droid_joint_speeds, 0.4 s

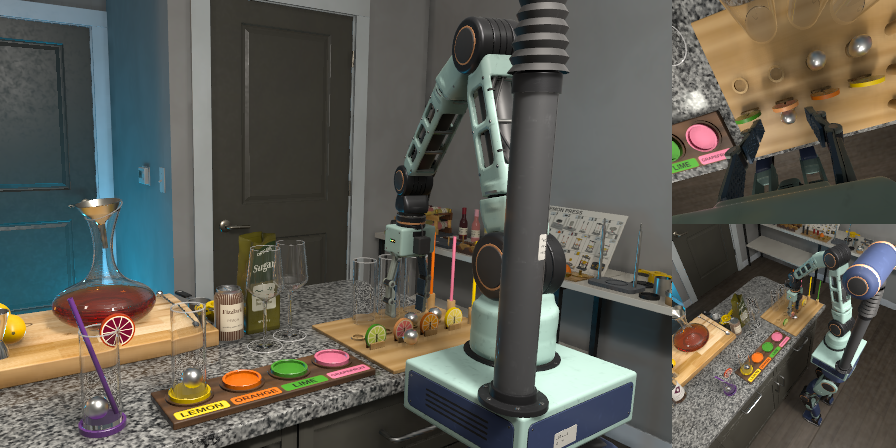R joints 11 13 -4 126 1 39 -14, 395 -100 1020, 4 -1 -100, -4 -100 1, 73. Torso joints 424. Base. Camera -521 728 1397, 81 -56 -16, -57 -82 2

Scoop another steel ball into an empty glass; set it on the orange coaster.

[-0.57, -0.29, -0.12, 0.14, -0.80, -0.34, 1.84, 0.47, 0.000, 0.000, 0.000, 0.000]
